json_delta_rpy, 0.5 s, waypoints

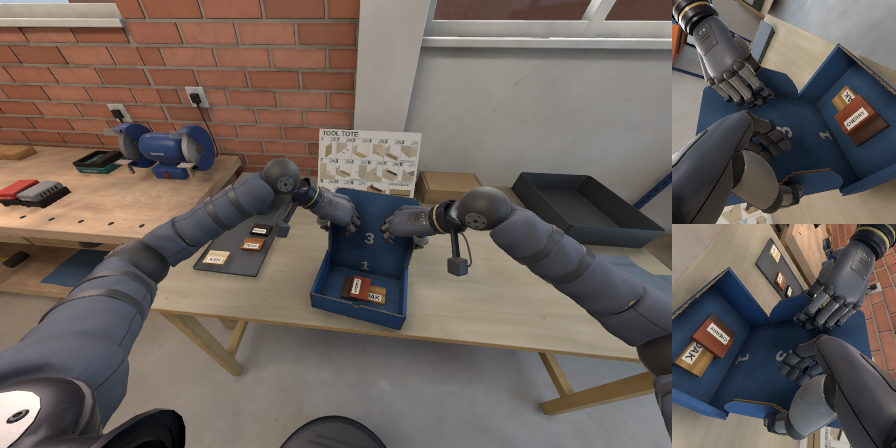R 538 -71 195, 38 -6 -92, 16 99 0, 48, tips 13 12 124, 21 74 125, 4 75 125, -13 75 122, -27 75 109. L 550 95 195, 38 1 -93, -1 100 0, 43, tips 13 -16 125, 21 -74 125, 4 -75 125, -12 -72 122, -26 -73 109. Base. Head 11 43. Camera 131 16 616, 72 15 -68, 20 -98 0

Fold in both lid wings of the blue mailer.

{"right": {"position": {"x": 0.2, "y": 2.6, "z": 0.0}, "rotation": {"roll": 0.1, "pitch": 0.0, "yaw": -0.6}, "grip": 0.14, "thumb": {"thumb_x": 2.8, "thumb_y": 25.1, "thumb_z": -2.8}, "index": {"index_x": 0.0, "index_y": -10.9, "index_z": -1.0}, "middle": {"middle_x": 0.0, "middle_y": -8.5, "middle_z": -0.9}, "ring": {"ring_x": 0.0, "ring_y": -8.9, "ring_z": 0.0}, "little": {"little_x": -1.2, "little_y": -7.5, "little_z": 0.0}}, "left": {"position": {"x": -0.2, "y": -3.1, "z": -0.2}, "rotation": {"roll": 0.0, "pitch": 0.0, "yaw": 0.5}, "grip": 0.44, "thumb": {"thumb_x": 2.0, "thumb_y": 0.9, "thumb_z": -0.1}, "index": {"index_x": 0.0, "index_y": -0.5, "index_z": 0.1}, "middle": {"middle_x": 0.0, "middle_y": 0.8, "middle_z": 0.2}, "ring": {"ring_x": 0.0, "ring_y": -2.8, "ring_z": 0.0}, "little": {"little_x": -1.6, "little_y": -3.3, "little_z": 0.1}}, "base": {"forward": 0.1, "left": 0.0, "turn_left": 0.0}}
